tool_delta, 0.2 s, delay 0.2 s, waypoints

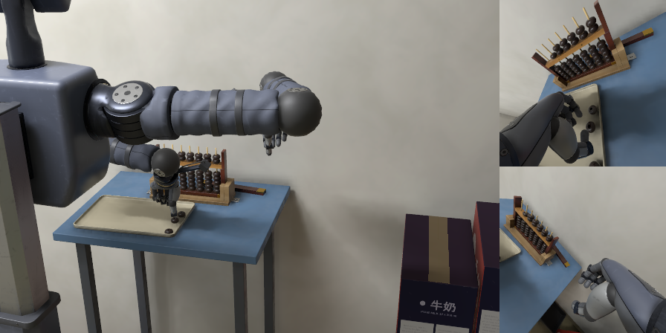R 37 630 1614, 0 100 0, 1 0 100, 33, tips 15 23 125, 21 71 125, 4 71 126, -12 72 122, -28 73 109. L -229 822 1615, 0 100 0, 18 0 -98, 14, tips 17 -26 106, 18 -68 107, 7 -43 74, -10 -40 66, -21 -40 59. Camera 1707, -1 39 92, 100 2 0

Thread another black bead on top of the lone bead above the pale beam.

R499500500500500500499t500501499i500500500m500500500r500500500l500500500 L500500525500500502501t500500500i500501500m500500500r500500500l500500500
